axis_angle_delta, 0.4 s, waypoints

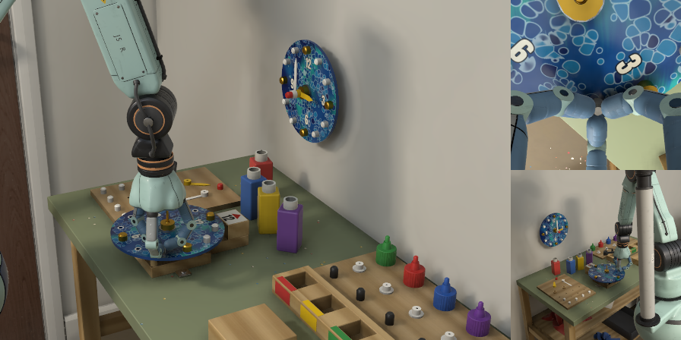R 313 -127 62, 2 0 -100, 40 -92 1, 8, tips 0 -10 131, 9 9 132, -11 7 130. Base. Camera -145 -1325 779, 43 81 -41, 88 -47 1

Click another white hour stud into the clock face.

position: 0.1 0.0 -0.1; rotation: 0.25 0.96 -0.08 0.6; gripper: 2.3; thumb: 0.0 2.3 -1.9; index: -2.9 -2.1 -3.3; middle: 3.0 -1.8 -3.1
base: 0.0 0.0 0.0
